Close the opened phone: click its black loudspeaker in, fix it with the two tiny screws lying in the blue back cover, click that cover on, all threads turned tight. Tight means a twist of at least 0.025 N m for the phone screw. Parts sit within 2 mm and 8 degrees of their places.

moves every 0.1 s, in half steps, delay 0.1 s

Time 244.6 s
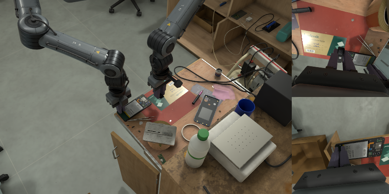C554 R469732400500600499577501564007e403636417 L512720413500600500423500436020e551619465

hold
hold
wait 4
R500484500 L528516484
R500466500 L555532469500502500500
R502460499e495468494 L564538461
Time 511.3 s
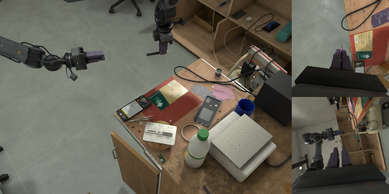C554 R451695448597503523496600503013e318649441 L517703462499600500527500404008e575615501

R506558466510514515500e506530513
R503566461511518517500e507532515
R502574456513520518500e506538519
R495582451515522521500e507542523
R489592449519526523500e505542527
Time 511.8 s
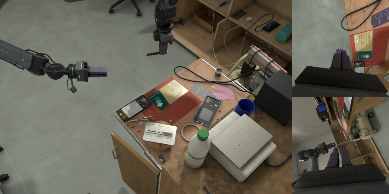C554 R452713437598517508482597516013e320658445 L517703462499600500527500404008e575615501

R480600449521530524500e504544533
R470608452522532526500e504546539
R458618457525534526500e505546546
R444624461526536528500e503544550
R427630470527540529500e501542557
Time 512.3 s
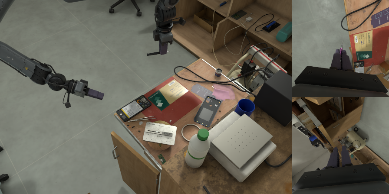C554 R444743424591540486469585544013e322671455 L517703461499600500527500404008e575615501

R411634481529542531500e499538561
R398634497532542531500e499534564
R384632512532542531500e499532567
R370630529533542532500e497526571
R361624547533542532500e497522571
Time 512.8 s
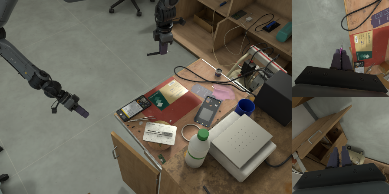C554 R416781423565570471473557577013e322681472 L517703461499600500527500404008e575615501

R356614565531540534500e496516569
R353602580531538534500e496510569
R354590590530538532500e496506566
R358576599527534529500e498502562
R365560601526530528500e497498558
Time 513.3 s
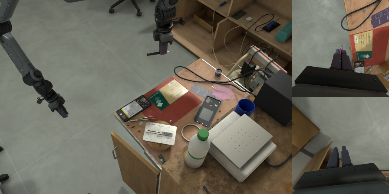C554 R375810444530593478494525597013e321685491 L517703462499600500527500404008e575615501

R377546602525528526500e496496551
R391534595522524523500e496496545
R408524586520520520500e498496538
R426516573516518518500e499496530
R443510556512514514500e498496523
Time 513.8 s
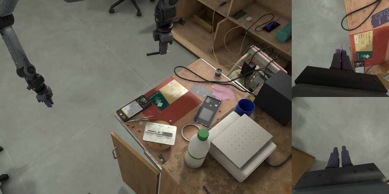C554 R345820471506600495514504599013e320684505 L517703462499600500527500404008e575615501

R461506538508508509500e499496514
R481502521e499498508
hold
hold
hold
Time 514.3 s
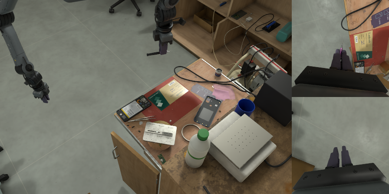C554 R338821478500600500519500598013e320683508 L517703462499600500527500404008e575615501

hold
B500500501
B500500505
B500500512
B500500521
B500500529
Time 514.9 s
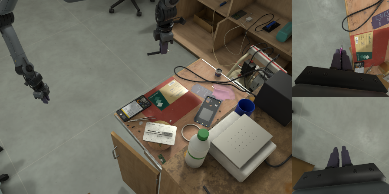C554 R338821477500600500517500598013e320683506 L518703463499600500528500404008e575615503

B500500536
B500500542
B500500549
B500500556
B500500561
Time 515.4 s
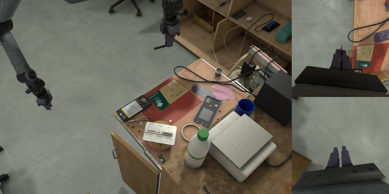C554 R346821463500600500503500600013e324683490 L525703476499600500542500409008e576615524

B500500565
B500500570
B500500574
B500500577
B500500578
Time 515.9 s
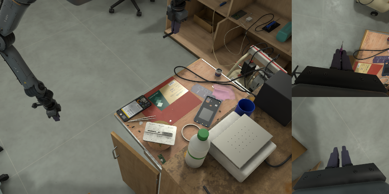C554 R365821443500600500477500597013e336683463 L534703502499600500564500423008e571615562

B500500580
B500500581
B500500581
B500500579
B500500578
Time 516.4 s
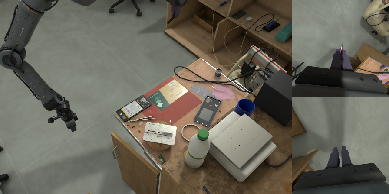C554 R392821426500600500448500585013e359683436 L536703534499600500585500447008e552615602

B500500575
B500500572
B500500568
B500500563
B500500558
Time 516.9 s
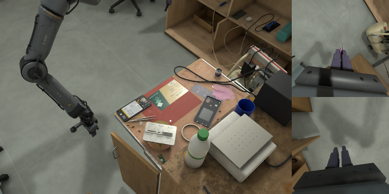C554 R422821418500600500426500567013e386683418 L528703563500600500596500473008e524615633

B500500553
B500500547
B500500539
B500500532
B500500525
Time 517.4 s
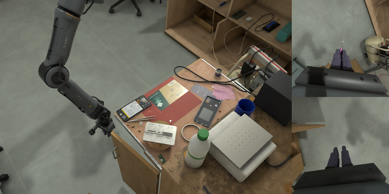C554 R442821418500600500414500551013e408683411 L518703581500600500600500493008e501615649

B500500517
B500500509
hold
hold
hold
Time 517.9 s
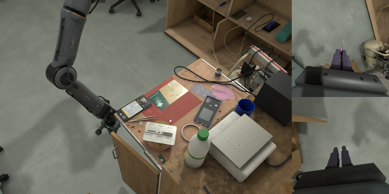C554 R448821419500600500411500546013e414683410 L515703586500600500600500498008e494615653

R500504500 L500502500
R500510500e500510500 L500510500e500510500
R500516500e499516498 L500518500e500518500
R500522500e499522498 L500522500e498524501
R500528500e499530498 L500528500e498528501
